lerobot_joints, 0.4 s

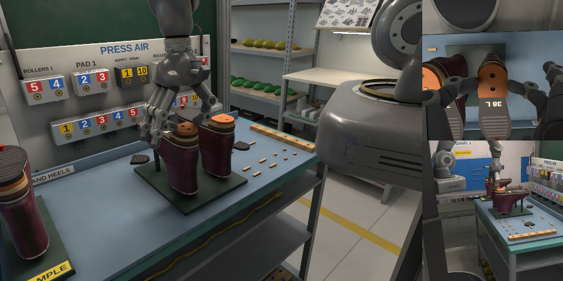R joints 4 21 12 124 -15 45 -69, 475 54 230, -6 3 -100, 41 91 1, 45, tips 0 -35 159, 30 95 176, 0 33 160, -30 95 176. Torso joints 850. Base. Camera 108 547 479, 47 -78 -42, -86 -51 -2
{"j1.pos": 4.4, "j2.pos": 20.9, "j3.pos": 11.5, "j4.pos": 123.9, "j5.pos": -14.5, "j6.pos": 45.0, "j7.pos": -68.5, "grip.pos": 29, "thumb_x.pos": 0.0, "thumb_y.pos": -35.0, "thumb_z.pos": 158.7, "index_x.pos": 30.3, "index_y.pos": 95.2, "index_z.pos": 176.3, "middle_x.pos": 0.0, "middle_y.pos": 33.1, "middle_z.pos": 160.3, "ring_x.pos": -30.3, "ring_y.pos": 95.3, "ring_z.pos": 175.8, "t1.pos": 849.6, "forward.pos": 0.0, "left.pos": 0.0, "turn_left.pos": 0.0}

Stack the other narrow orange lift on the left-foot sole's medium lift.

{"j1.pos": 4.2, "j2.pos": 22.2, "j3.pos": 11.5, "j4.pos": 124.3, "j5.pos": -14.6, "j6.pos": 43.1, "j7.pos": -68.4, "grip.pos": 20, "thumb_x.pos": 0.0, "thumb_y.pos": -16.0, "thumb_z.pos": 149.6, "index_x.pos": 30.3, "index_y.pos": 95.1, "index_z.pos": 176.4, "middle_x.pos": 0.0, "middle_y.pos": 4.2, "middle_z.pos": 146.3, "ring_x.pos": -30.3, "ring_y.pos": 95.8, "ring_z.pos": 175.5, "t1.pos": 849.4, "forward.pos": 0.0, "left.pos": 0.0, "turn_left.pos": 0.0}
